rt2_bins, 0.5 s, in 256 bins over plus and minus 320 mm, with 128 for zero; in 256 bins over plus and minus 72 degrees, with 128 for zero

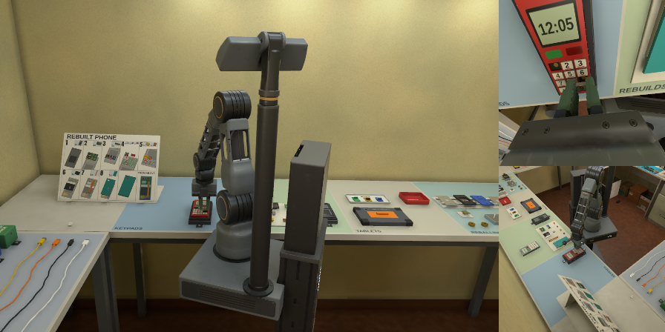R 261 -204 65, 0 0 -100, -94 -34 0, 16. Base. Camera -260 1043 735, 25 -90 -35, -96 -28 4

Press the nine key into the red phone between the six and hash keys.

0 127 128 127 128 128 127 255 128 128 128
